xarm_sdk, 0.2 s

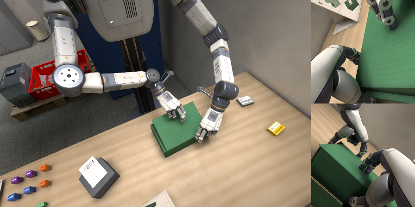R 471 120 118, 29 13 -95, 87 39 31, 57, tips 16 10 125, 24 81 125, 6 81 125, -10 41 61, -21 40 55. L 564 219 65, 3 -5 -100, -64 77 -6, 88, tips 15 5 125, 23 -98 125, 6 -98 125, -10 -40 66, -21 -39 59. Base. Camera 824 -21 726, -60 8 -79, 26 96 -11
right.set_servo_cartesian([471.0, 119.6, 117.7, 161.7, 0.0, 114.0])
right.set_gripper_position(501)
right.move_thumb(16.0, 9.6, 125.0)
right.move_index(23.6, 81.2, 125.5)
right.move_middle(6.2, 81.2, 125.1)
right.move_ring(-9.5, 40.6, 61.3)
right.move_little(-20.8, 39.8, 55.3)
left.set_servo_cartesian([564.1, 218.9, 65.3, -176.6, -0.3, -140.2])
left.set_gripper_position(778)
left.move_thumb(15.2, 4.7, 124.8)
left.move_index(23.2, -98.1, 125.3)
left.move_middle(6.4, -98.3, 125.4)
left.move_ring(-9.8, -39.9, 65.9)
left.move_little(-21.0, -38.9, 59.5)
base.move(0.0, 0.0, 0.0)

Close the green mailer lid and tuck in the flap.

right.set_servo_cartesian([468.7, 119.8, 110.1, 163.5, 0.1, 113.9])
right.set_gripper_position(398)
right.move_thumb(15.5, 12.5, 124.0)
right.move_index(23.6, 82.2, 125.5)
right.move_middle(6.2, 81.6, 125.1)
right.move_ring(-10.0, 41.0, 59.7)
right.move_little(-20.7, 40.3, 54.8)
left.set_servo_cartesian([562.8, 218.7, 64.0, -176.8, -0.4, -140.7])
left.set_gripper_position(767)
left.move_thumb(15.3, 4.6, 124.8)
left.move_index(25.2, -94.8, 125.5)
left.move_middle(6.3, -97.9, 125.3)
left.move_ring(-9.9, -39.8, 65.9)
left.move_little(-21.6, -38.7, 59.6)
base.move(0.0, -0.1, 0.0)
